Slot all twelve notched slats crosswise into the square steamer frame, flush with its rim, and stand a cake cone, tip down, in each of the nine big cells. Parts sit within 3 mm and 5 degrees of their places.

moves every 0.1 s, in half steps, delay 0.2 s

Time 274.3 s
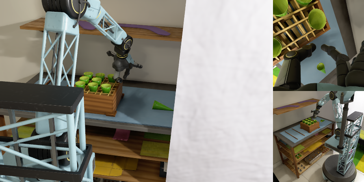C525 R488656612505590543560463571014t500480676i530625657m500518678r470625657e440535491

R592548479479512454500
R583546482480510456500
R573544483482508458500
R563542484482506458500e428550585
R553542485482506458500e424558588
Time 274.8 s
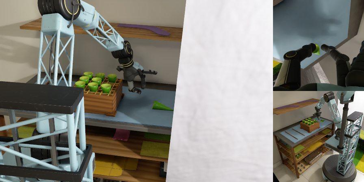C525 R513668606543587524551455573014t500480676i530625657m500518678r470625657e431541507

R541542488482504460500e418568588
R525536492487504465500e421566576
R514524495490502475500e433556557
R506512497495500486500
R500504500497500494500
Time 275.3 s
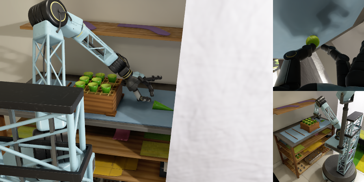C525 R524677602570571511538450578014t500480676i530625657m500518678r470625657e414556528

hold
hold
R519516506
R535530511
R539536510
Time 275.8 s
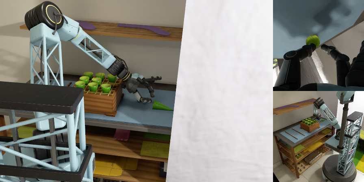C525 R525678602572568510536450579014t500480676i530625657m500518678r470625657e408560532

R528526503
R516514500
hold
hold
hold
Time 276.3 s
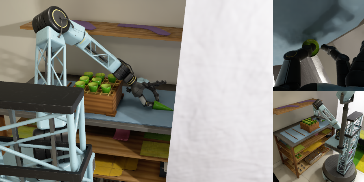C525 R532685604572568509536451579014t500480676i530625657m500518678r470625657e412566539

Rt500501500m500499500
Rt500505500m500496500
hold
Rt500505500m500496500
Rt500505500m500496500
Rt500505500m500496500
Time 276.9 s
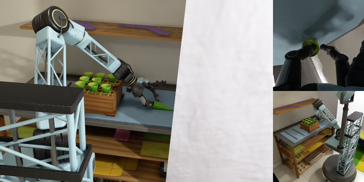C525 R532685604572568509536451579007t500484676i530625657m500515678r470625657e412566539

Rt500505500m500496500
Rt500504500m500495500
Rt500501500m500499500
Rt500505497i500497503m500492496r500497503
Rt500509495i500493506m500484492r500493506
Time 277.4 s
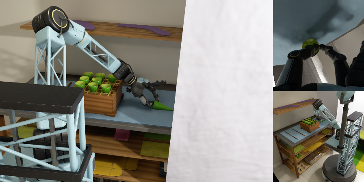C525 R532685604572568509536451579000t500489676i530625657m500511679r470625657e412566539

Rt500512494i500493506m500480490r500493506
Ri500492506m500482491r500492506
Rt500512495i500492506m500481491r500492506
R502496500i500492506r500492506
R502474500i500492505r500492505
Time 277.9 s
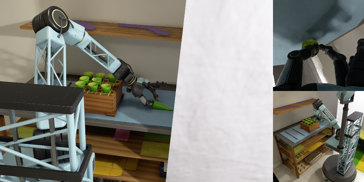C525 R532685604572568509536451579000t500490675i530616664m500509677r470616664e412566539

R498448500502500500500i500492505r500492505
R486430501507502507500i500492505r500492505
R472424503512504517500i500492505r500492505
R456420502519508528500i500493504e541426408
R440420504524510538500e531432403
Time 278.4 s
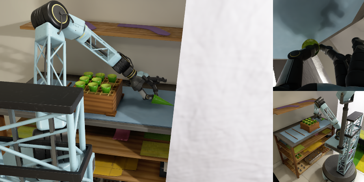C525 R530674604570570511539449577000t500490675i530604672m500509677r470604672e415559532

R427422509526510544500e535438402
R425422509527512548500
R422422507525514550500i500498501
R418422508525516554500
R412420508526518560500
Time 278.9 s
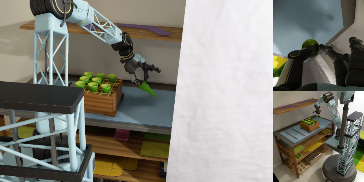C525 R513653606543587523564452560000t500490675i530599675m500509677r470600675e425541506

R412422508524518562500
R412428508522518562500
R413438510520516562500
R416452508516516559500
R431474509513512551500
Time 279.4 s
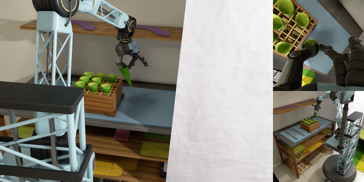C525 R489634609501592539590482540000t500490675i530597676m500509677r470600675e434534486

R444498507510510541500
R468518503507506527500
R482526502503502514500
R494520501501500506500
hold
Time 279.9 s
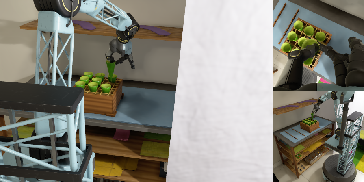C525 R474631610474583549595511531000t500490675i530597676m500509677r470600675e437533482

hold
hold
R496522498
R496546496500500498500
R494572497
